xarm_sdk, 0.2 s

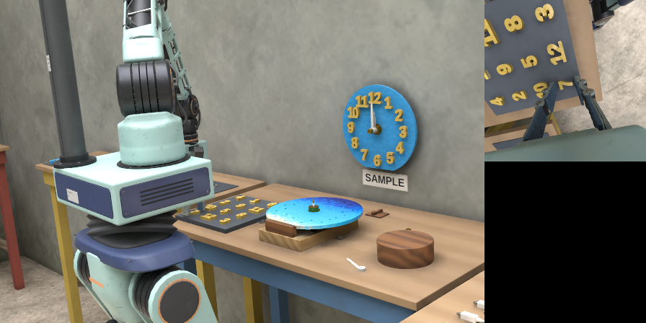R 337 341 36, 0 -1 -100, -100 -4 0, 41. Base. Camera -623 -1126 535, 60 77 -21, 77 -63 -8
arm.set_servo_cartesian([337.3, 341.3, 35.9, 179.7, -0.4, -87.6])
arm.set_gripper_position(252)
base.move(0.0, 0.0, 0.0)

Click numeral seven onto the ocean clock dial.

arm.set_servo_cartesian([337.2, 341.2, 36.1, 179.3, -0.2, -87.6])
arm.set_gripper_position(6)
base.move(-0.1, -0.2, 0.0)
